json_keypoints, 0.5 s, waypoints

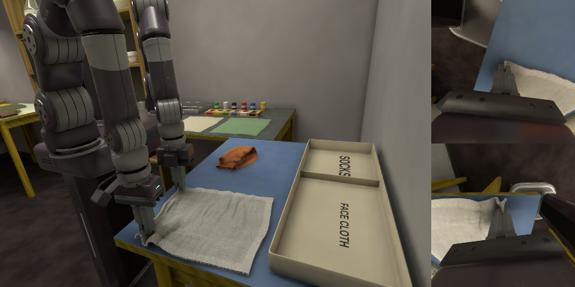R 289 -230 828, 0 0 -100, -99 -16 0, 4. L 259 -46 828, -1 0 -100, 98 22 -1, 3. Base. Camera 656 -560 1188, -43 83 -35, 90 43 -9
{"right": {"points": [288.9, -230.4, 947.6, 300.6, -228.4, 827.6, 276.9, -232.3, 827.6]}, "left": {"points": [259.7, -45.8, 948.1, 270.0, -43.7, 828.0, 248.0, -48.6, 828.2]}, "base": [0.0, 0.0, 0.000]}

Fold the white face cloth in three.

{"right": {"points": [237.5, -201.0, 966.8, 247.9, -200.5, 846.8, 226.2, -200.5, 846.9]}, "left": {"points": [241.7, -15.1, 967.5, 251.9, -14.4, 847.5, 230.9, -14.6, 847.5]}, "base": [-0.2, 0.0, 0.000]}
